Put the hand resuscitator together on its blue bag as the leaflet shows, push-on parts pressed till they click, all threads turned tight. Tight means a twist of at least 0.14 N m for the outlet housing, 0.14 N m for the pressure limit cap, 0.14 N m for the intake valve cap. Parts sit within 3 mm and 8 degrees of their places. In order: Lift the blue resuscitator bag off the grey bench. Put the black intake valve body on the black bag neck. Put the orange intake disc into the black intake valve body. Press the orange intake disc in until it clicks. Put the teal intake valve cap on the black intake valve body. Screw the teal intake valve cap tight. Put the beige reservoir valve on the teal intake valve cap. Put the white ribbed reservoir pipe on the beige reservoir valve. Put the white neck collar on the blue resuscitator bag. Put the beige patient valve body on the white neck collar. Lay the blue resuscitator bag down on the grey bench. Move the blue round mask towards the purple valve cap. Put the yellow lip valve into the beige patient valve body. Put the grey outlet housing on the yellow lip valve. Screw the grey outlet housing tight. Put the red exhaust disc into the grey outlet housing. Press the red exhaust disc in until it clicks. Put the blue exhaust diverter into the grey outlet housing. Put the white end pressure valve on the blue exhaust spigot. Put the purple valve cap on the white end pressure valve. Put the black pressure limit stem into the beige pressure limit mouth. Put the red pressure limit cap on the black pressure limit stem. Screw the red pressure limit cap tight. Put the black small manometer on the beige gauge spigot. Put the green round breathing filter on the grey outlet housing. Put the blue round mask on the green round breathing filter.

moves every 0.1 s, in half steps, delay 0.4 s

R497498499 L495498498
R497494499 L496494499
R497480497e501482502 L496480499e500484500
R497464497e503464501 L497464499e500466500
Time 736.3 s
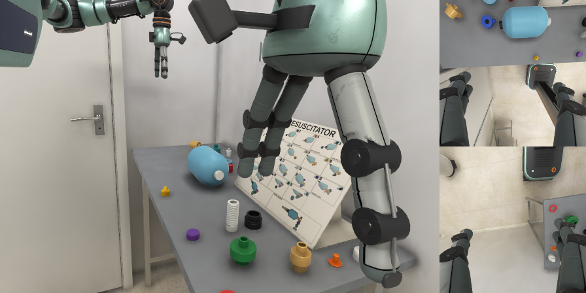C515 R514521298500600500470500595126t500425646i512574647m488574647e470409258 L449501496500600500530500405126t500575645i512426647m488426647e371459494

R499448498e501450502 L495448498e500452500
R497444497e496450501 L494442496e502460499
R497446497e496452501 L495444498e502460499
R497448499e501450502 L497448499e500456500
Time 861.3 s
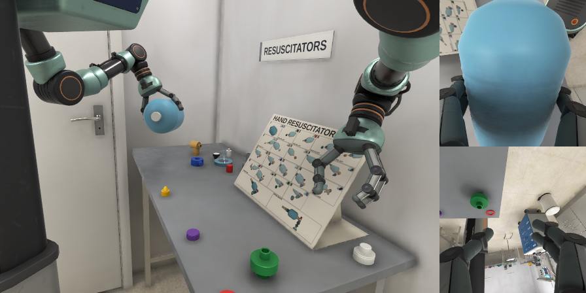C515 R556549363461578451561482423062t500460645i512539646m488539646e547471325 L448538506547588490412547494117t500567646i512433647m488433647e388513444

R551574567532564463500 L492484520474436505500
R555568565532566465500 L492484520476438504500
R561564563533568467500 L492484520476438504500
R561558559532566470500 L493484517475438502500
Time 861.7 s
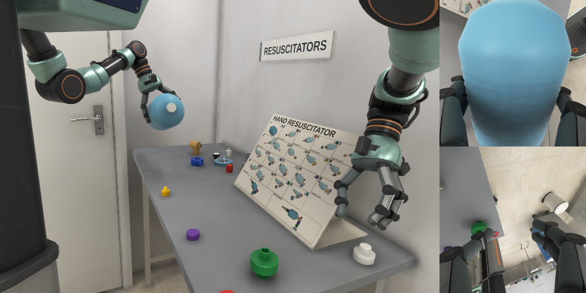C515 R565560363467587463530472409062t500460645i512539646m488539646e546473325 L447536510547588494424537447117t500567646i512433647m488433647e388512446

R550542546526552476500 L494486513482450502500
R537528532519538483500 L494490508485464501500
R518512515511520490500 L495492504494482500500
hold
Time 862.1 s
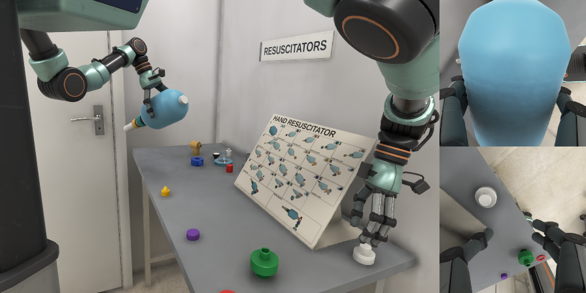C515 R577575377480598496480492402062t500460645i512539646m488539646e542481326 L447533515545589498455522413117t500567646i512433647m488433647e388510448

L496496499501500502500
hold
hold
R499508503
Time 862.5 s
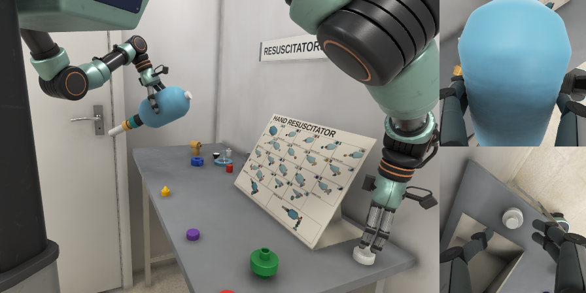C515 R586582385493599514453509412062t500460645i512539646m488539646e540486328 L446532517545589501480511403117t500567646i512433647m488433647e388510450

R498520505501500497500
R495528504 L497496499500498500500
R494532500
R497532499
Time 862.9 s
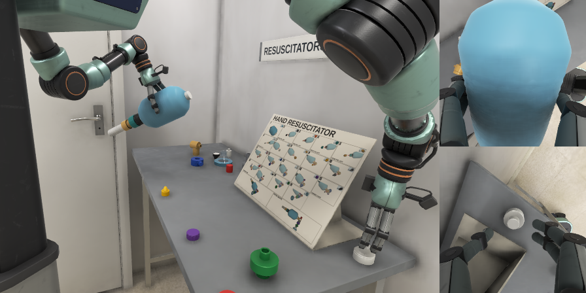C515 R586582385494599514453509412062t500460645i512539646m488539646e540486328 L446532517544590501480511403117t500567646i512433647m488433647e389510450

R497530499
R497526499
R497520499
hold
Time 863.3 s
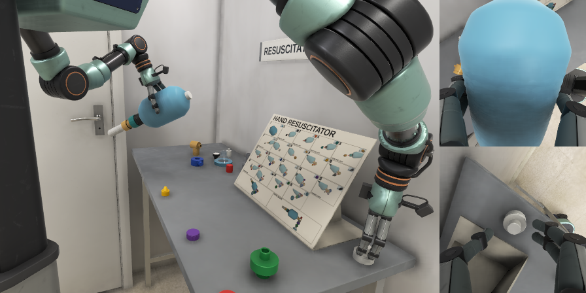C515 R586588386494599514453510412062t500460645i512539646m488539646e537491331 L446532517545589501481511402117t500567646i512433647m488433647e389510450

R497502499
hold
hold
Rt500508500i500492501m500492500
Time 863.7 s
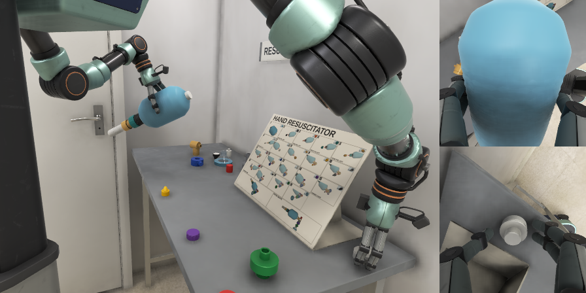C515 R586593386494599515453510412062t500460645i512539646m488539646e535495335 L446532517545589501481511402117t500567646i512433647m488433647e389510450

Rt500512500i500488500m500488500
Rt500512500m500488500
Rt500501500i500499500m500499500
Rt500511497i500492499m500491498
Rt500527490i500479495m500479494
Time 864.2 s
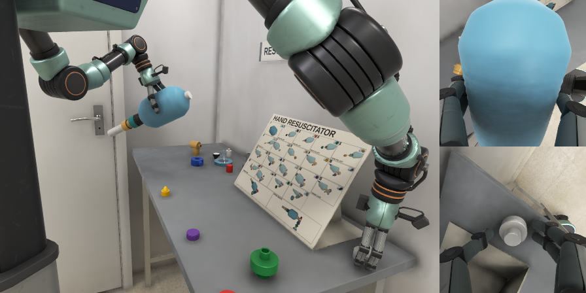C515 R586594386494599514453510412060t500461645i512538646m488538647e535495335 L446532517545589501481511402117t500567646i512433647m488433647e389510450

Rt500540480i500468489m500468488
Rt500538479i500468487m500467486
Rt500537480i500468488m500467487
Rt500534483i500469489m500469488
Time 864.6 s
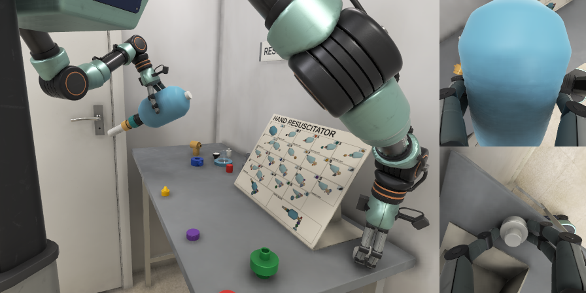C515 R586594386495599514453510412040t500472645i512530646m488528646e535496335 L446532517545589501481511402117t500567646i512433647m488433647e389510450

Rt500533484i500470489m500470488
Rt500532485i500471490m500470489
Rt500531485i500472490m500471489
R499486498t500531486m500472490
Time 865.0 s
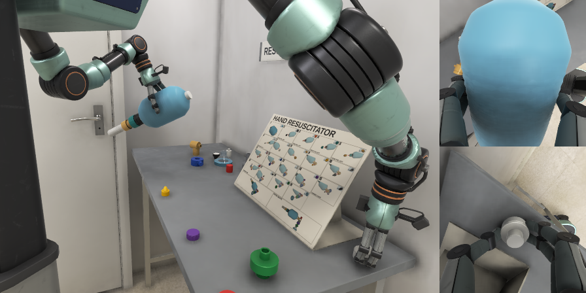C515 R586594386495599514453510412033t500476644i512527646m488526646e535496335 L446532517545589501481511402117t500567646i512433647m488433647e389510450

R502462495
R497436491496496499500t500528488i500474492m500474491
R484420484487486500500t500523492i500479494m500478493 L495496498
R464420475475472502500t500522492
R446434462464458506500t500525490i500477493m500476492
R434448462461454510500t500528488i500476492m500475492
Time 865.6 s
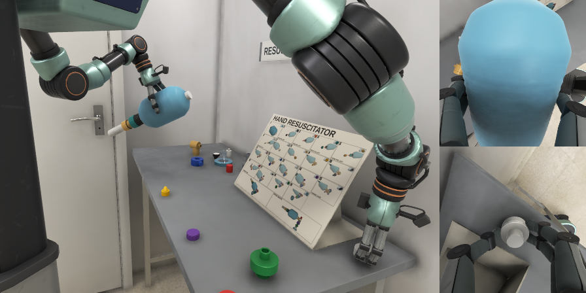C515 R586591386495599514453510412033t500476644i512527646m488526646e536493333 L446532517545589501481511402117t500567646i512433647m488433647e389510450

R427456475465458516500t500529487i500475491m500475491
R418462501480470526500t500528488i500476492
R404468536494482538500t500527489i500477492m500476492
R399470561507490544500
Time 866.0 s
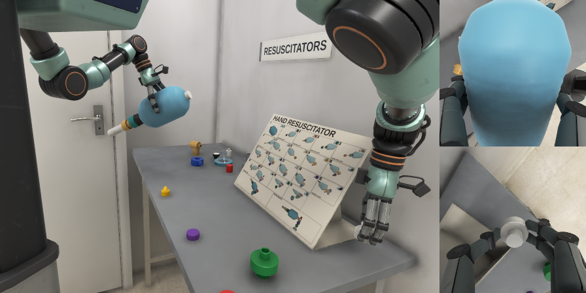C515 R580577380492600497470495405034t500475644i512527646m488526646e541482326 L446532517545589501481511402117t500567646i512433647m488433647e388510450

R398466576512492547500t500526490i500478493m500477493
R410460587517494543500t500523491i500480493m500479493
R429458599521496535500t500520493i500482495m500482494
R447458608525498529500t500518494i500484495m500483495
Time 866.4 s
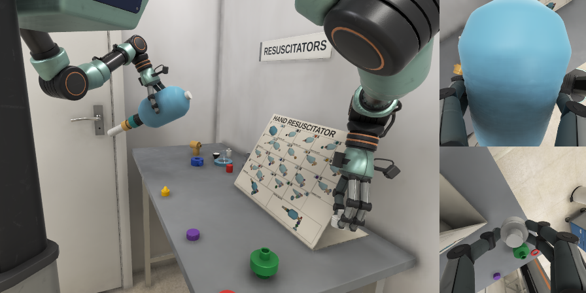C515 R564569380479595479495477403034t500475644i512527646m488526646e540484327 L446532517545589501481511402117t500567646i512433647m488433647e388510450

R456456617528500526500t500517495i500485496m500485496
R461458618527502522500
R459462618526504520500
R456468622526504520500
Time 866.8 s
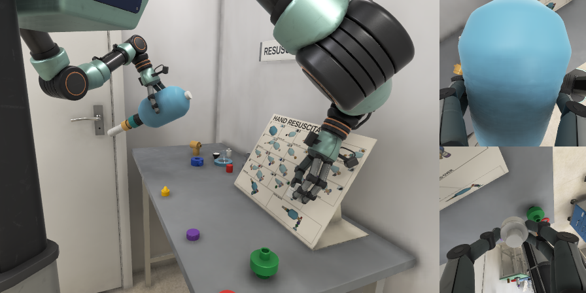C515 R545561398453587487505488401034t500475644i512527646m488526646e536495336 L446532517545589501481511402117t500567646i512433647m488433647e388510450

R453474620526506520500i500486496
R450474622526506520500
R446470619524504519500t500517495m500486496
R443464615523502517500
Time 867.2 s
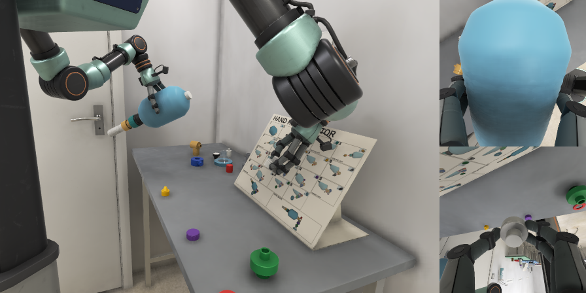C515 R536553423438579504504508400035t500474645i512527646m488526646e532503352 L446532517545589501481511402117t500567646i512433647m488433647e388510450

R439456615521500518500
R436452607521500516500
R431444605521498516500
R429440599519496517500
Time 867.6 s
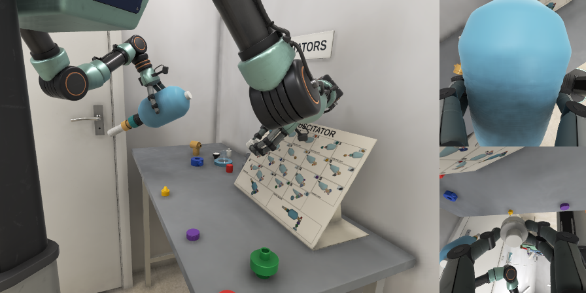C515 R526548448428567518499525403035t500474645i512527646m488526646e526508369 L446532517545589501481511402117t500567646i512433647m488433647e388510450

R428436595519494517500
R424432590518492515500t500516495i500487496m500487496
R420428585517492513500
R417424578515492514500
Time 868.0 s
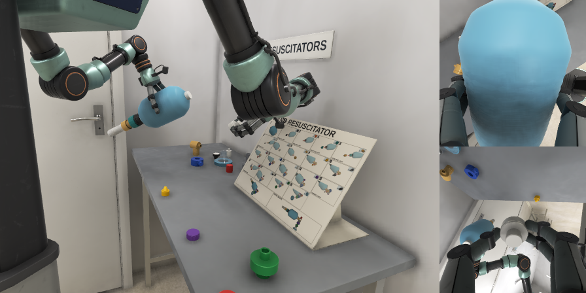C515 R513538471420554526496539408035t500474645i512527646m488526646e518507387 L446532517545589501481511402117t500567646i512433647m488433647e388510449

R413418573515490514500
R423428557514490510500
R438442541511492507500
R463466522506496504500
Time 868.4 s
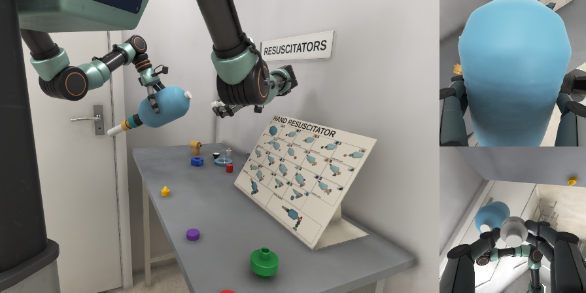C515 R498525490413542528496549413035t500474645i512527646m488526646e511503403 L446532517545589501481511402117t500567646i512433647m488433647e388510449

R486482507503498503500
hold
hold
hold
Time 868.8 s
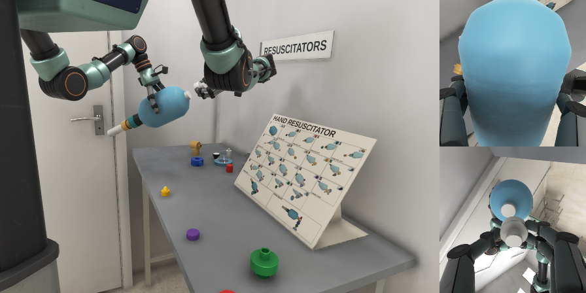C515 R482510503409532525498557418035t500474645i512527646m488526646e503496415 L446532517545589501481511402117t500567646i512433647m488433647e388510449

hold
hold
R500498494
hold
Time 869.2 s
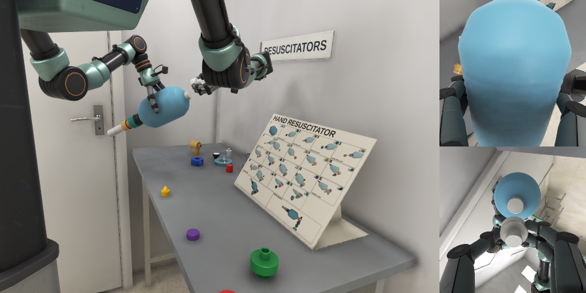C515 R480508505408531524498558418035t500474645i512527646m488526646e503495417 L446532517545589501481511402117t500567646i512433647m488433647e388510449

hold
hold
R498510507498496501500
R498522518496494501500
R493530522496492501500
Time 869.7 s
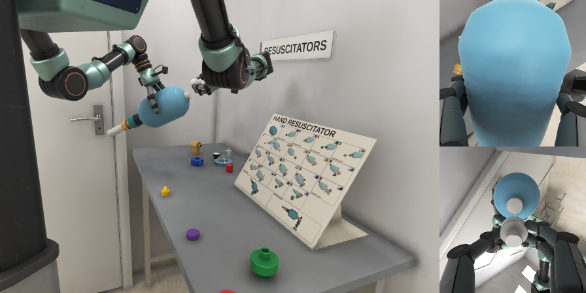C515 R480508504408531524498558418035t500474645i512527646m488526646e503495416 L446532517545589501481511402117t500567646i512433647m488433647e388510449

R490532519496492501500
R487524511498494501500
R489512504t500518494i500485496m500485496
R492504496t500516495i500487496m500487496
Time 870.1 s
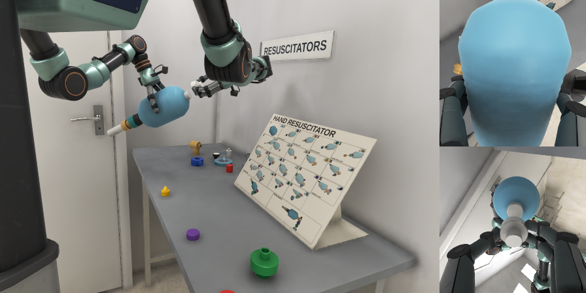C515 R480512507407530521499556417035t500474645i512527646m488526646e504492419 L446532517545589501481511402117t500567646i512433647m488433647e388510449

R497498492499500498500
hold
R499496496
hold
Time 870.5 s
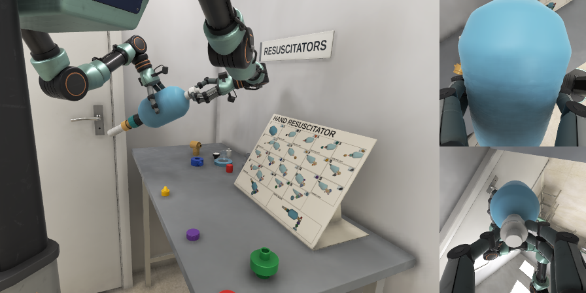C515 R478517510406530517502555417035t500474645i512527646m488526646e505483426 L446532517545589501481511402117t500567646i512433647m488433647e388510449

hold
Rt500520493i500484495m500484495
R495498493t500528488i500477492m500477492
R494498494t500529488i500476492
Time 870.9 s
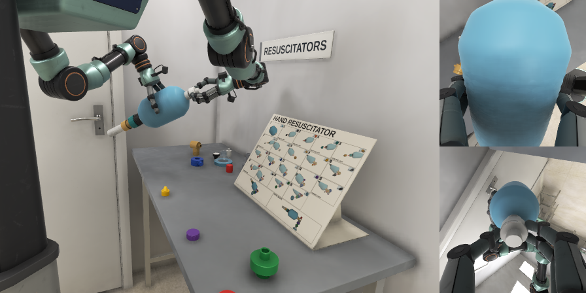C515 R478517510406531517503555416035t500474645i512527646m488526646e505483426 L446532517545589501481511402117t500567646i512433647m488433647e388510449

R490500495t500529487m500476491
R489500498i500475491
R489502498
R490502497
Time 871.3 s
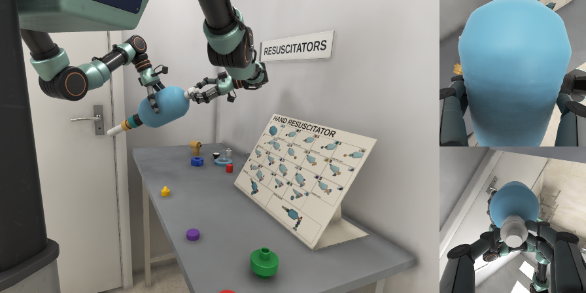C515 R477517510406531517503555416034t500475645i512527646m488526646e505483426 L446532517545589501481511402117t500567646i512433647m488433647e388510449

R490502495
R488502496
R490502497
R490502497
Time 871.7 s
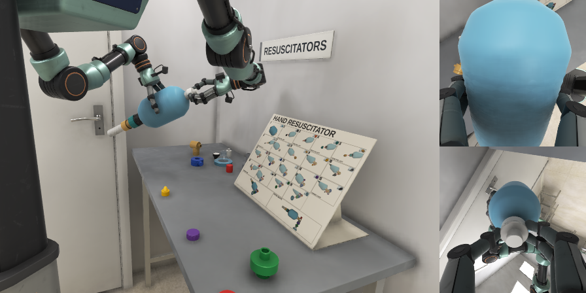C515 R475518510406531517503555416034t500475645i512527646m488526646e504483426 L446532517545589501481511402117t500567646i512433647m488433647e388510449

R490500497
R488502496
R486502496t500530486i500474490m500474490
R484502497t500534484i500471489m500471489
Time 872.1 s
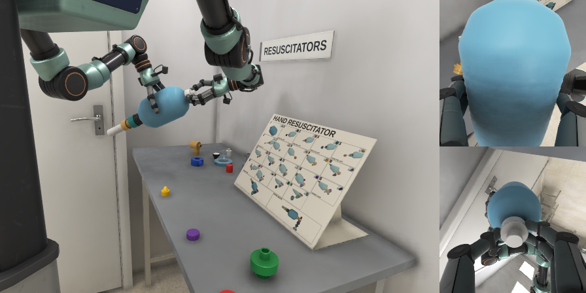C515 R473519511406531517503555416034t500475645i512527646m488526646e503483426 L446532517545589501481511402117t500567646i512433647m488433647e388510449

R484502497501500502500t500538480i500468487m500468487
R482504498t500539479i500466486m500466486
R480504497
R478504497
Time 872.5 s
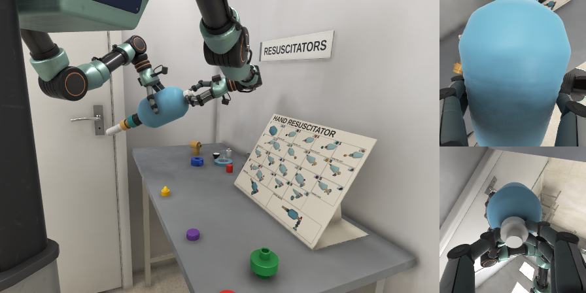C515 R472520511406531517503555416033t500475644i512526646m488525646e502483427 L445532517544590501481511402117t500567646i512433647m488433647e388510449

R476504498
R474504499
R471506497t500539478i500467487m500467486
R470506498
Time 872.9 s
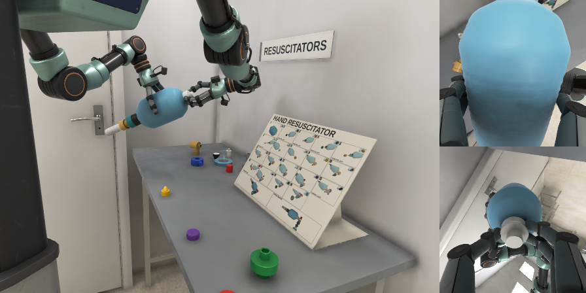C515 R471520512406531517502555416033t500476644i512526646m488525646e502482428 L444533518544590501481510402117t500567646i512433647m488433647e388510450

R467508497
R465506497
hold
hold
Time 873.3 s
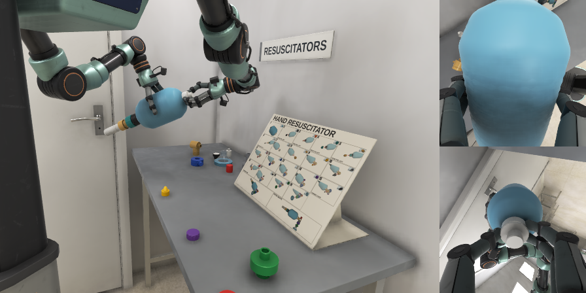C515 R470521512406531517503555416033t500476644i512527645m488526646e502480428 L443533518543590501482510402117t500567646i512433647m488433647e387510450

hold
R496490489
R519478483
R526478482
R519484487
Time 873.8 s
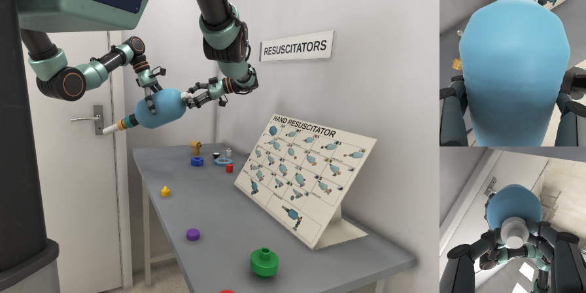C515 R470522512407531517503555416033t500477644i512527645m488526646e502480429 L443533518543590501482510402117t500567646i512433647m488432647e387510450

Rt500535482i500470489m500469488
R506492494t500539478i500467487m500466486
hold
hold
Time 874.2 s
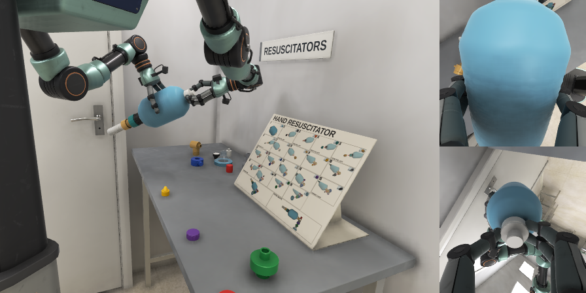C515 R473519511406531517503554416033t500476644i512527646m488526646e503483427 L446531517545589501480511403117t500567646i512433647m488433647e388510449

hold
hold
R501496496t500521491i500482495m500482494
R495500498t500499500i500499500m500499500
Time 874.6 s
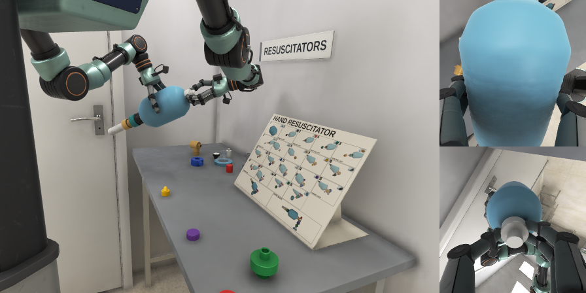C515 R473519511406531517503554416033t500476644i512527646m488526646e503483427 L446531517545589501480511403117t500567646i512433647m488433647e389510449

Rt500499500i500501500m500501500
Rt500498500i500503500m500503500
Rt500498500i500504500m500504500
R502496493t500493500i500508500m500508500
R507492491t500491501
